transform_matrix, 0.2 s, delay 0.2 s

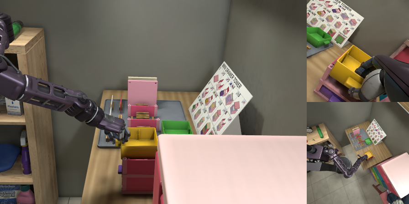R 136 -587 944, 23 -7 -97, 53 -83 18, 17, tips 12 24 105, 20 53 105, 5 53 105, -8 36 47, -19 35 43. Base. Camera -672 -1099 1525, 82 40 -42, 46 -89 5
matrix: 0.819 0.526 0.230 0.136 0.553 -0.831 -0.067 -0.587 0.156 0.182 -0.971 0.944; gripper: 0.017; thumb: 0.012 0.024 0.105; index: 0.020 0.053 0.105; middle: 0.005 0.053 0.105; ring: -0.008 0.036 0.047; little: -0.019 0.035 0.043
base: 0.000 0.000 0.000

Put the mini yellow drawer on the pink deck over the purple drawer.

matrix: 0.832 0.504 0.230 0.136 0.531 -0.844 -0.072 -0.587 0.158 0.182 -0.971 0.935; gripper: 0.002; thumb: 0.012 0.036 0.102; index: 0.019 0.047 0.103; middle: 0.005 0.047 0.102; ring: -0.009 0.035 0.048; little: -0.018 0.035 0.042
